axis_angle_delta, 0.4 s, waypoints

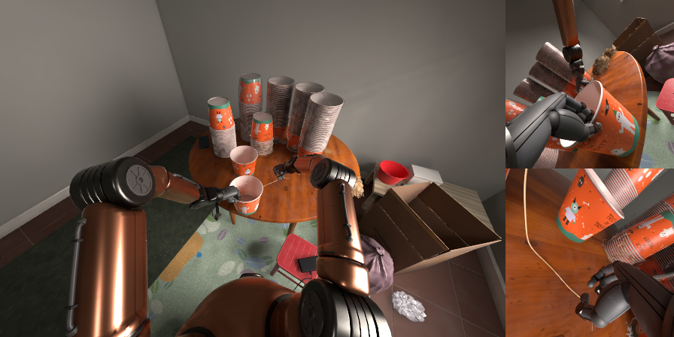R 648 -339 776, -1 0 -100, 98 22 -1, 6, tips 14 26 90, 15 53 92, 5 36 63, -9 34 56. L 498 -68 863, 11 -24 -96, -38 89 -27, 0, tips 13 -34 104, 18 -45 105, 3 -41 105, -11 -39 102. Camera 58 -22 1514, 67 -19 -71, -27 -96 0

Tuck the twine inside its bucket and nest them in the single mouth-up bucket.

right position: 0.8 1.3 -3.4; rotation: 0.02 0.02 1.00 2.0; gripper: 0.7; thumb: 0.0 0.0 0.0; index: 0.0 0.0 0.0; middle: 0.0 0.0 0.0; ring: 0.0 0.0 0.0
left position: 0.0 0.0 0.0; rotation: -0.83 0.46 0.31 0.2; thumb: 0.0 -0.8 -0.3; index: 0.0 0.6 -0.2; middle: 0.0 0.1 -0.1; ring: 0.0 0.2 -0.1
